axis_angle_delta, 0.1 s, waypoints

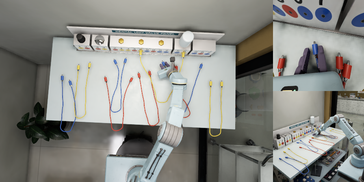R 780 -128 17, 70 33 -64, 43 -90 0, 24. Base. Camera 494 35 1264, 9 1 -100, 5 -100 0

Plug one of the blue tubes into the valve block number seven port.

rotation: 0.06 0.02 -1.00 0.7; gripper: 0.0
base: 0.0 0.0 0.0
